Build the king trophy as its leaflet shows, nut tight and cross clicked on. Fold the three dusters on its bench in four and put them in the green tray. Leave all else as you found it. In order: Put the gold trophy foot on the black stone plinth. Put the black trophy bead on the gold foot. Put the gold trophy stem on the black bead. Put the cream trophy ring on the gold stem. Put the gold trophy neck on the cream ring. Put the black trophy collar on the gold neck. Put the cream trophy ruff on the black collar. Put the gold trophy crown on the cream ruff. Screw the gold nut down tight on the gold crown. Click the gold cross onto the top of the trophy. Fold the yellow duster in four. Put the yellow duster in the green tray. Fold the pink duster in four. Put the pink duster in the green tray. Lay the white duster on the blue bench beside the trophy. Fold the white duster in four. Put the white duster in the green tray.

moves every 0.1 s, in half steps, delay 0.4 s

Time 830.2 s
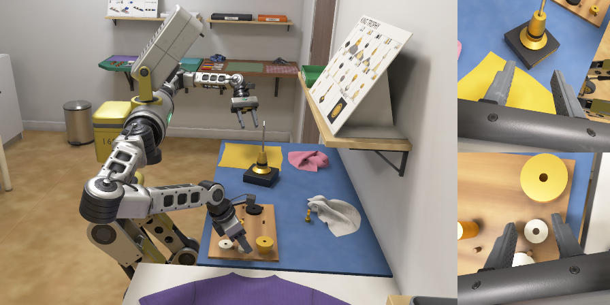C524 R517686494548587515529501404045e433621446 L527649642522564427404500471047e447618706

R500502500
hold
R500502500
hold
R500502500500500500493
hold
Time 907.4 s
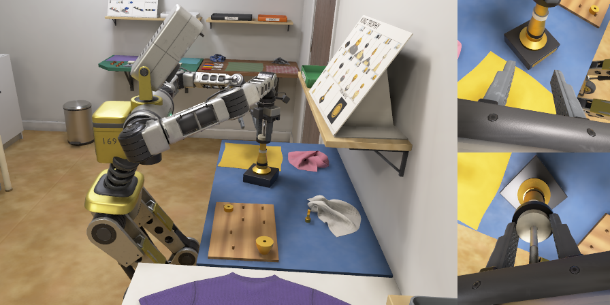C524 R538647608501600500561500421041e506594543 L527649642522564427404500471047e447618706

R498504494498494501500
R498504492
R498504492498502501500
R496506495498506501500
R495506497
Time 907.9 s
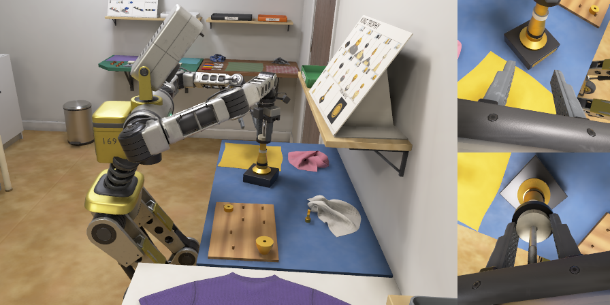C524 R538647608500600500560500420041e506594542 L527649642522564427404500471047e447618706

hold
hold
R497504499
R501502502499496503511
hold
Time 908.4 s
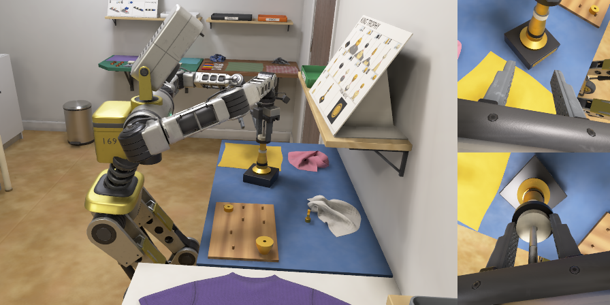C524 R537647607501600501558500419041e506594542 L527649642522564427404500471047e447618706

hold
hold
hold
hold
R501462502
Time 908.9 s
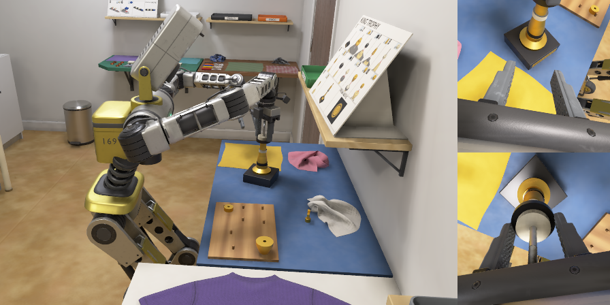C524 R537647608500600500560500420052e506594543 L527649642522564427404500471047e447618706

R501424502
R501406502
R501414502
R501446502
hold
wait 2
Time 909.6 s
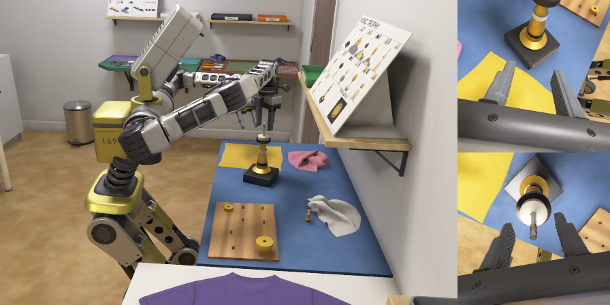C524 R538631608500600500560500420052e502587547 L527649642522564427404500471047e447618706

hold
R500502479
R496504455500504500500
R495504432500508500500
R490506419500508500503
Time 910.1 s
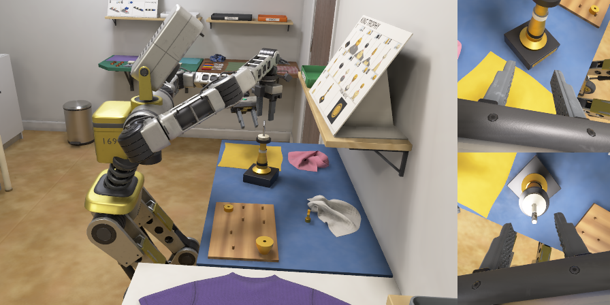C524 R537627608500600500560500420052e501587548 L527649642522564427404500471047e447618706

R490508411500508500500
R490508411501508502500
R491508413499508503500
R490508411498508501500
R490512411498508501500
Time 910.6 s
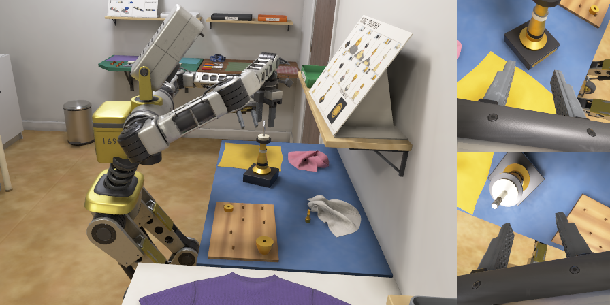C524 R535629587501600500554500416055e505584525 L527649642522564427404500471047e447618706

R492516412500508500503e482502418
R495520413501508502500
R494522416499510503500
R494528416498510501500
R496530415500510500500
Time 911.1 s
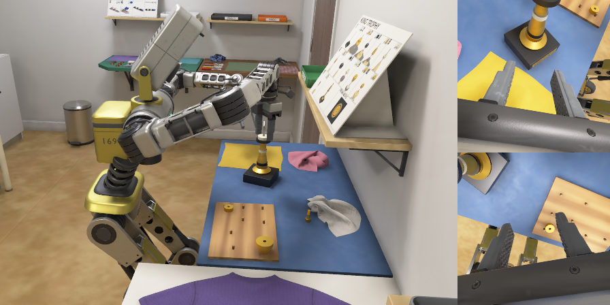C524 R533632565501600500548500412058e502584500 L527649642522564427404500471047e447618706

R496530417500510500500
R496532417498510501503
R496534417498508501500
R496532417500508500500
R496532417500510500500e459522450
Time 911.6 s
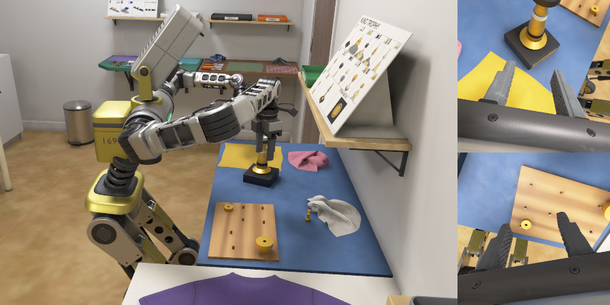C524 R532639542500600500540500408058e495590480 L527649642522564427404500471047e447618706

R496534417498510501500e455522452
R497532419500510500500e456526455
R496532417500510500503e455530458
R496536417498510501500e454528462
R497538421498510501500e458526469
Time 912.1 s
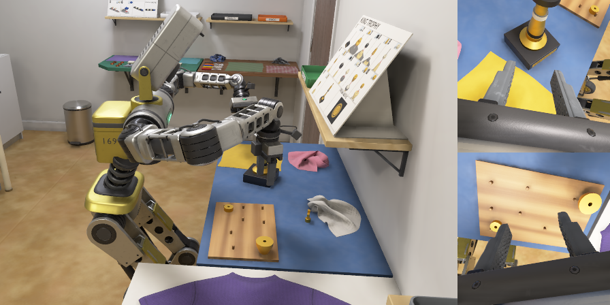C524 R531648519500600500532500405061e483597465 L527649642522564427404500471047e447618706

R497546427500510500500
R496554436500508500500
R497562457
R500562481
R500552494
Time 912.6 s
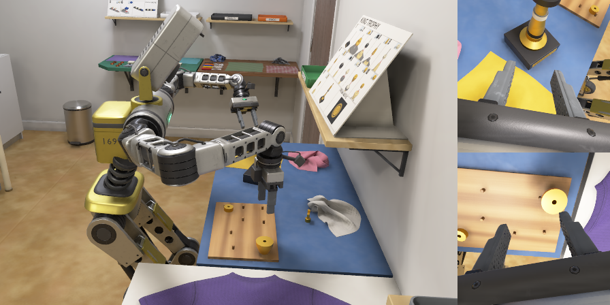C524 R530661496500600500522500402064e471605455 L527649642522564427404500471047e447618706

R500538500
R500520500
R500506500
R500500500500502500500
hold
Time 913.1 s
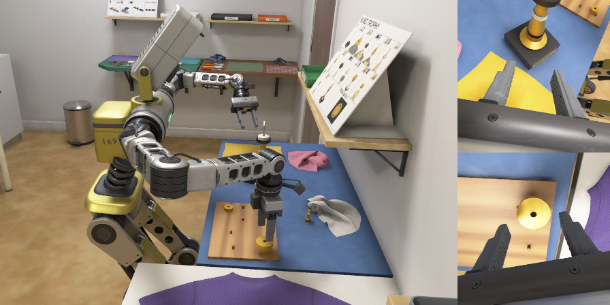C524 R529674492500600500521500402064e469610453 L527649642522564427404500471047e447618706

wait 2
R500502500
R500506500
R500510500
R500512500
R500512500
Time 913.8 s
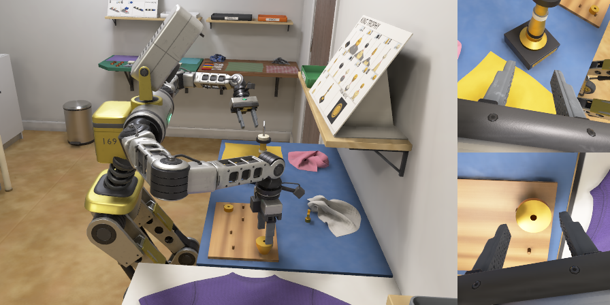C524 R530674491500600500520500402064e469610453 L527649642522564427404500471047e447618706

R500510500
R500510500
R498512501
R498512501
R500512500
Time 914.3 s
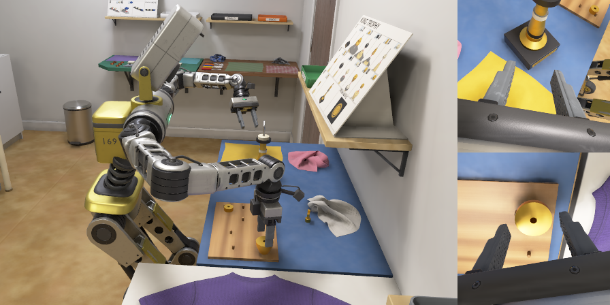C524 R530677491500600500520500402064e470611453 L527649642522564427404500471047e447618706

R502510499
R500510500
R500510500
R500510500
R500508500
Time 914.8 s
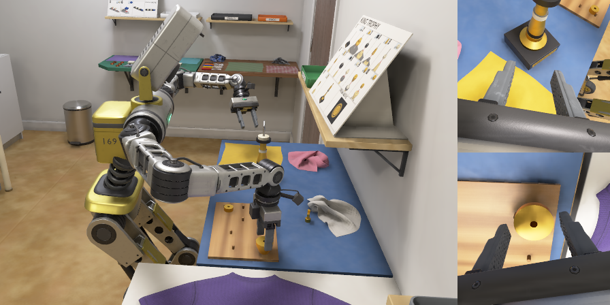C524 R529680492500600500520500402064e470612453 L527649642522564427404500471047e447618706

hold
R500502500
hold
hold
hold
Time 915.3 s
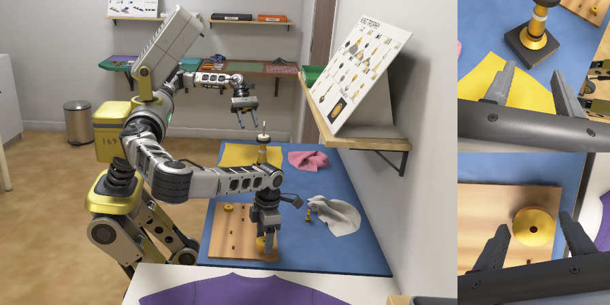C524 R529683491500600500520500402064e470613453 L527649642522564427404500471047e447618706

R500500500500500500493
hold
R500500500500500500493
hold
R500500500500500500493
hold
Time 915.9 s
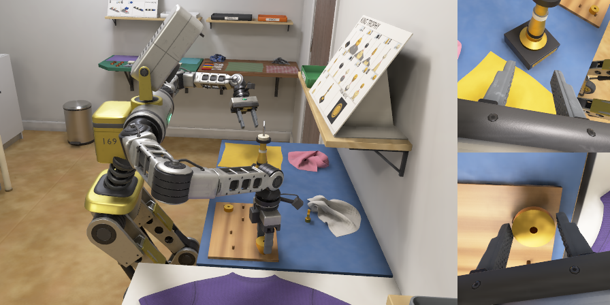C524 R529683491500600500520500402050e470613453 L527649642522564427404500471047e447618706

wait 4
R500478500e498486501
R501454502
R499430504
R499416509500498500500
R502414525500496500500
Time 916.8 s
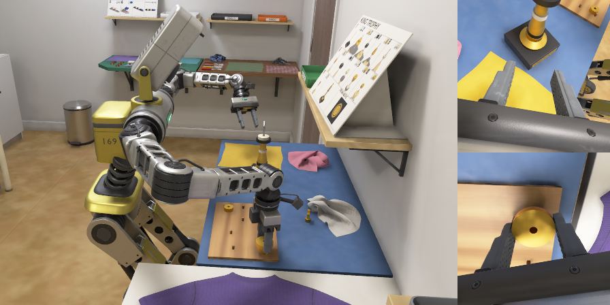C524 R529683491500600500520500402049e470612453 L527649642522564427404500471047e447618706

R502422546500494500500
R503432560500492500500
R501442569500492500500
R501448575501492502500
R502448577501492502500e541460537
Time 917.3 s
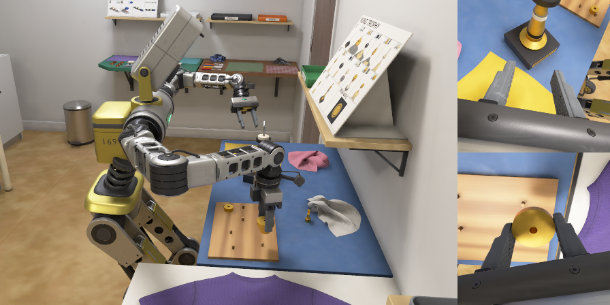C524 R529661497500600500523500403049e471606455 L527649642522564427404500471047e447618706

R502448577500490500500
R501448575500490500500
R501448575500492500500
R503448575500492500500
R501448575500490500500
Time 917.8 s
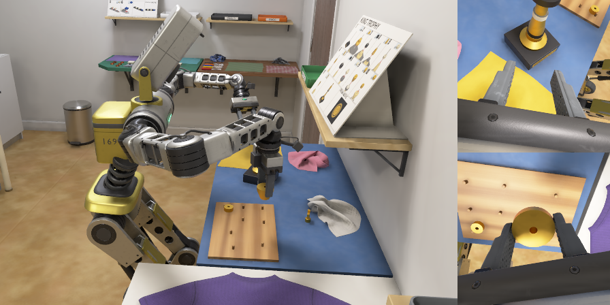C524 R530645517500600500531500405049e482596464 L527649642522564427404500471047e447618706

R501448575502490499500
R501448575502490499500e525462559
R502450577500490500500e524462566
R505460580500492500500e525470570
R506468584500492500500
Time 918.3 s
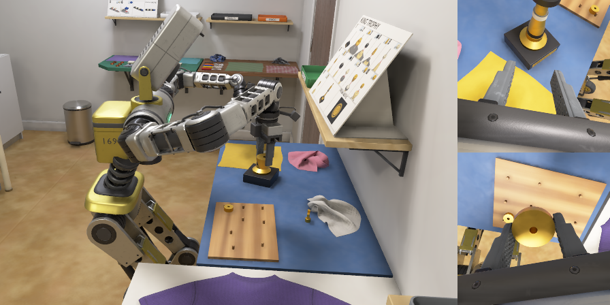C524 R530631538500600500539500408049e492587478 L527649642522564427404500471047e447618706

R508478588502490499500
R508488590501490497500
R511496591500492500500
R513498591500492500500
R513500591502492499500
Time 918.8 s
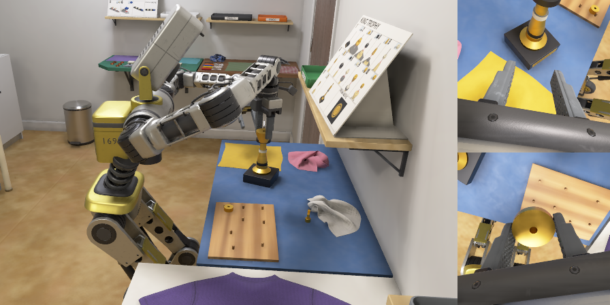C524 R532621561500600500547500412049e499580498 L527649642522564427404500471047e447618706

R510500589501492497500
R511500591499492498500
R513500591500492500500
R510502581502492499500
R507502567501492497500
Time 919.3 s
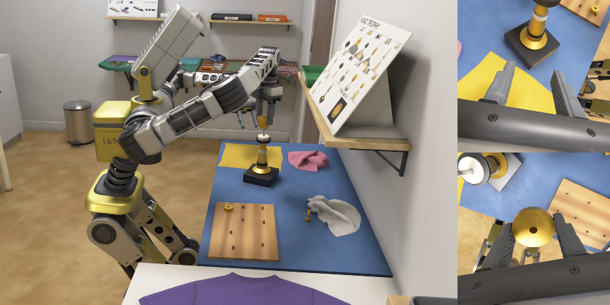C524 R534620583499600500553500415049e503580523 L527649642522564427404500471047e447618706

R507506548
R506512532500498500500
R502510514
R501502504
hold
